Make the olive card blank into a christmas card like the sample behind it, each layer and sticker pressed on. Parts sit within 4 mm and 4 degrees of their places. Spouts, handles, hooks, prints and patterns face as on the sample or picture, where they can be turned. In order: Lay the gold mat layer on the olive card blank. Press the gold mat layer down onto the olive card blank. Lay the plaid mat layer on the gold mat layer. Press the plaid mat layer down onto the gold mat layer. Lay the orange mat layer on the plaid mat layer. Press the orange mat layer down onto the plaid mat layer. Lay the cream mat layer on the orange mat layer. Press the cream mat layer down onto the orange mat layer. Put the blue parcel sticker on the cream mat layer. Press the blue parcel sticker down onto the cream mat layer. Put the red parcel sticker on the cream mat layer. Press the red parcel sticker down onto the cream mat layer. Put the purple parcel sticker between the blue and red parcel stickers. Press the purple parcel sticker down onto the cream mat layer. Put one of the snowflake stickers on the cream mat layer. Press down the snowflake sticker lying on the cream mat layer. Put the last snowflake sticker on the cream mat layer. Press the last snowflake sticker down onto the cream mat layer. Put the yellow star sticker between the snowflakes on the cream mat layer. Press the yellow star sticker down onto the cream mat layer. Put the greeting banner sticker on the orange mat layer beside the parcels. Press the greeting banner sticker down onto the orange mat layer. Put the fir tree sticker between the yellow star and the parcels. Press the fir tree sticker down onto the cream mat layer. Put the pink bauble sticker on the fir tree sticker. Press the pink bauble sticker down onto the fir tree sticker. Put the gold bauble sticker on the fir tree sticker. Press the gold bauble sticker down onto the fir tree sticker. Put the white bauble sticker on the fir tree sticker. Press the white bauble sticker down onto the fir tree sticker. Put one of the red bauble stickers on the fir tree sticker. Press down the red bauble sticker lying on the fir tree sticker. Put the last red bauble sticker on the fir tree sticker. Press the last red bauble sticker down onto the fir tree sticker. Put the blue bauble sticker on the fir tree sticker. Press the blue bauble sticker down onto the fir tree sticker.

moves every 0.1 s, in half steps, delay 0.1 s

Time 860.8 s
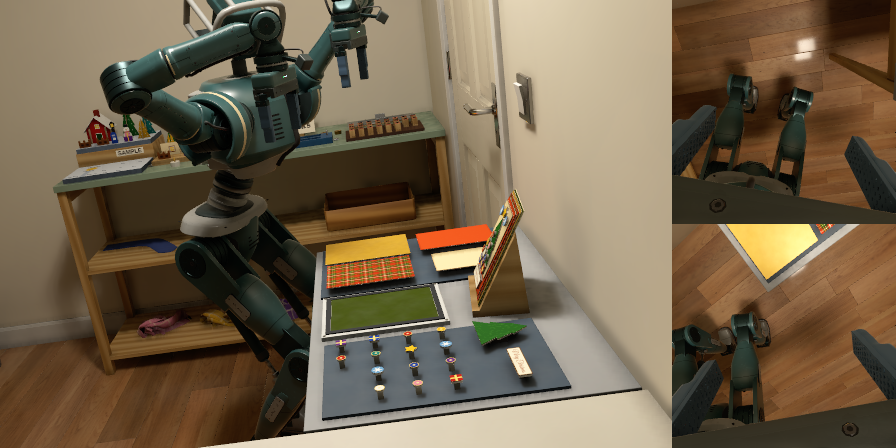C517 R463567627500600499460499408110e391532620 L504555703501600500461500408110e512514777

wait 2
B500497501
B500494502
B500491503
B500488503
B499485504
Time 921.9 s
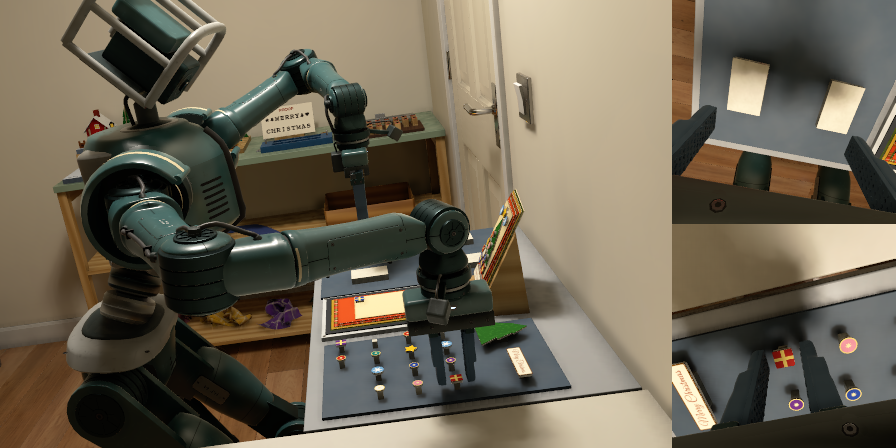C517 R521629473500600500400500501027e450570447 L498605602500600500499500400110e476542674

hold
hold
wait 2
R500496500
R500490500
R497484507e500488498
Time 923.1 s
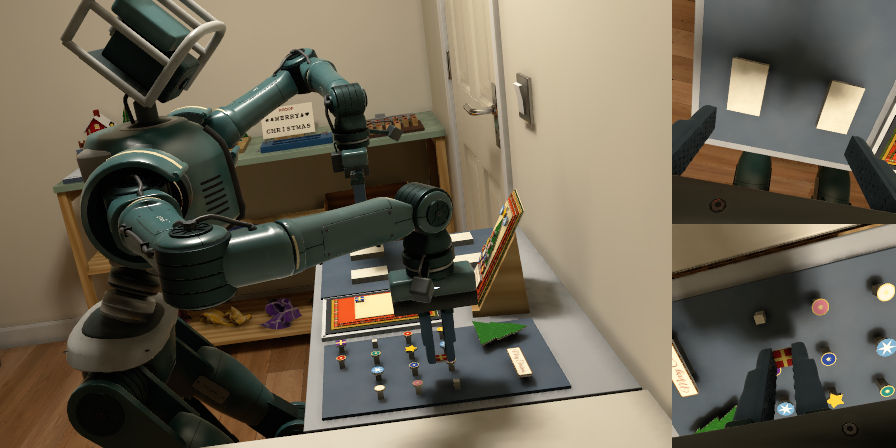C517 R516625483501600500400501501015e450568447 L498605602500600500499500400110e476542674

R451500604502500502500
R451500604
R451500604e535494521 Le498500500
R451500604500500502500e542492524
R450500602e549492533
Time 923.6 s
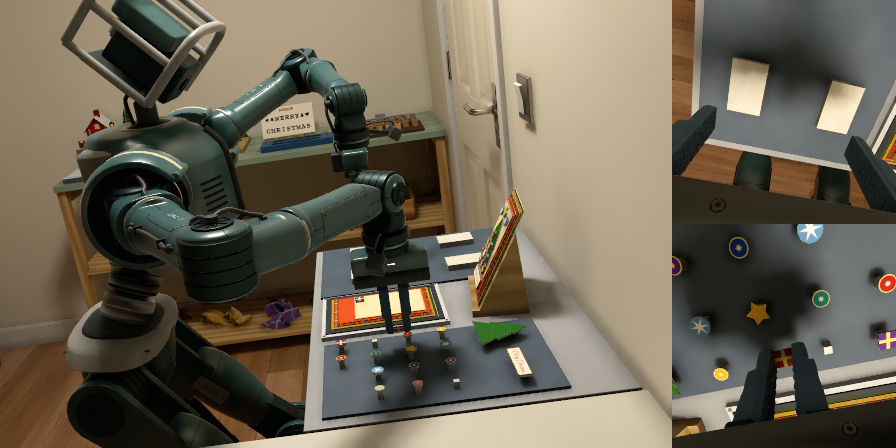C517 R503625512501600500400501501015e458568452 L498605602500600500499500400110e476542673

R450500602e557498542
R454498596
R460498587502500502500
R471500563
R485500535
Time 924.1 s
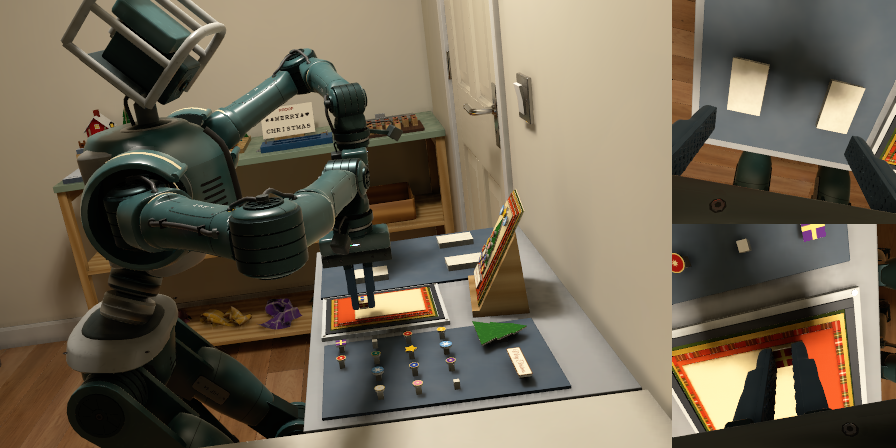C517 R492625535500600500400500501015e471568462 L498605602500600500499500400110e475542673

R494500511
hold
hold
R502500500
hold
R500504500
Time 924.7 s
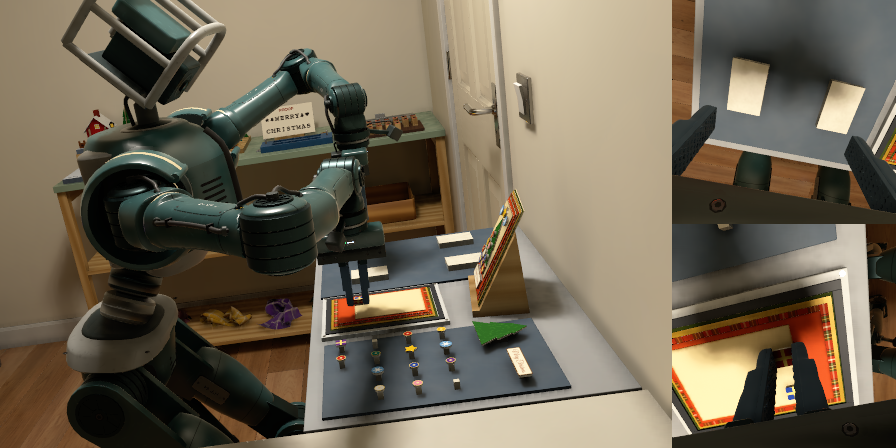C517 R491625537500600500400500501015e472568463 L498605602500600500499500400110e475542673

R500508500
R500514500
R500522498
R500522498
hold
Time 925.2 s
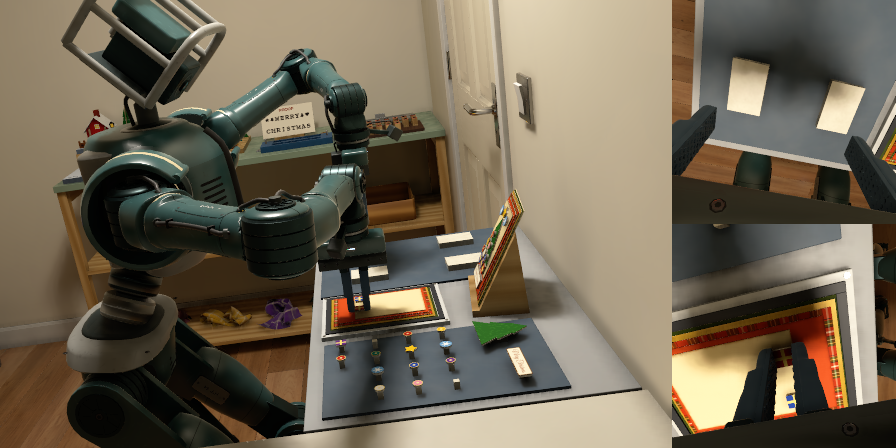C517 R491629536500600500400500501015e472569463 L498605602500600500499500400110e475542674

R500502500500500500510
R500500500500500500506
hold
hold
R500496500
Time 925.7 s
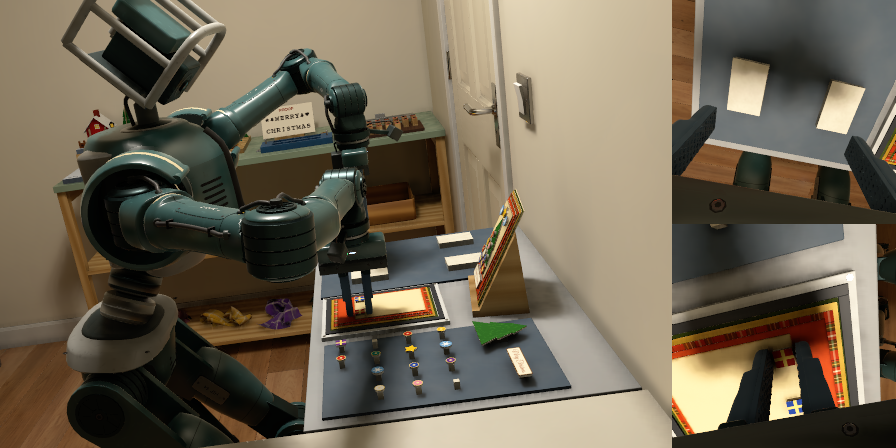C517 R491630536500600500400500501021e472570463 L498605602500600500499500400110e475542674

R500488500
R500486500
hold
hold
R502500500498500500486
hold
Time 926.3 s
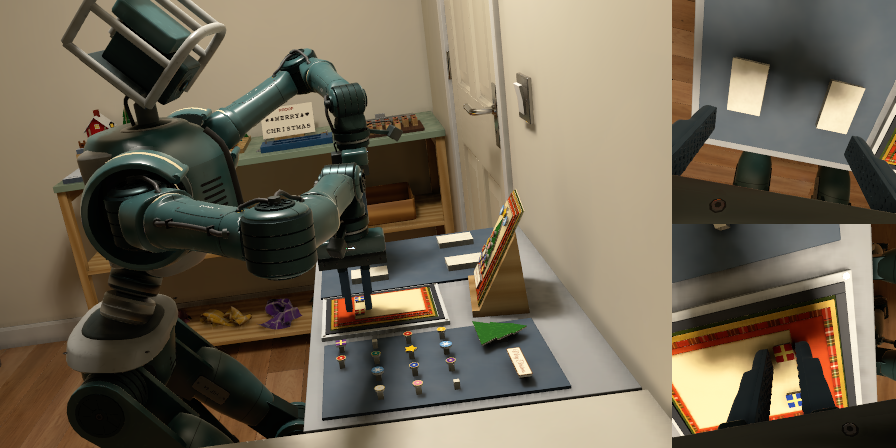C517 R491628536500600500400500501021e472569463 L498605602500600500499500400110e475542673

R500500500500500500500
hold
hold
hold
hold
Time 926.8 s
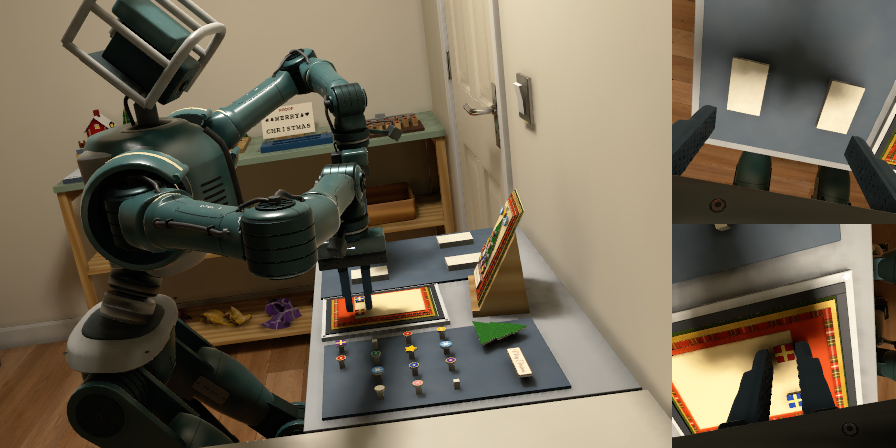C517 R492628536500600500400500501013e472569463 L498605602500600500499500400110e475542673

hold
R500502500
R500506500
R500510500
R500510500
